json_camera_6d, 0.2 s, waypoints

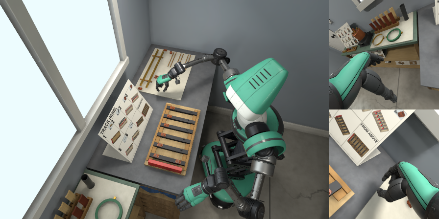R -22 -137 1540, -8 61 79, -100 -1 -10, 12, tips 15 28 124, 16 66 125, 6 43 74, -10 41 65, -22 39 59. L 112 393 981, -1 60 80, 95 -24 19, 96, tips 15 12 123, 21 -106 124, 4 -106 125, -13 -107 122, -28 -104 102. Base. Camera 2046, 0 -60 -80
{"right": {"position": [-0.022, -0.137, 1.540], "rotation": [0.052, 0.791, -0.610, -0.995, -0.009, -0.097], "gripper": 0.012, "thumb": [0.015, 0.028, 0.124], "index": [0.016, 0.066, 0.125], "middle": [0.006, 0.043, 0.074], "ring": [-0.010, 0.041, 0.065], "little": [-0.022, 0.039, 0.059]}, "left": {"position": [0.112, 0.393, 0.981], "rotation": [-0.304, -0.765, 0.567, 0.953, -0.238, 0.189], "gripper": 0.096, "thumb": [0.015, 0.012, 0.123], "index": [0.021, -0.106, 0.124], "middle": [0.004, -0.106, 0.125], "ring": [-0.013, -0.107, 0.122], "little": [-0.028, -0.104, 0.102]}, "base": [0.000, 0.000, 0.000]}

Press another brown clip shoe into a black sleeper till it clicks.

{"right": {"position": [-0.037, -0.193, 1.583], "rotation": [-0.122, 0.790, -0.601, -0.989, -0.150, 0.004], "gripper": 0.011, "thumb": [0.015, 0.029, 0.124], "index": [0.015, 0.066, 0.125], "middle": [0.006, 0.043, 0.074], "ring": [-0.010, 0.041, 0.065], "little": [-0.021, 0.040, 0.059]}, "left": {"position": [0.112, 0.393, 0.981], "rotation": [-0.304, -0.765, 0.568, 0.952, -0.238, 0.189], "gripper": 0.096, "thumb": [0.015, 0.012, 0.123], "index": [0.021, -0.106, 0.124], "middle": [0.004, -0.106, 0.125], "ring": [-0.013, -0.107, 0.122], "little": [-0.028, -0.104, 0.102]}, "base": [0.000, 0.000, 0.000]}
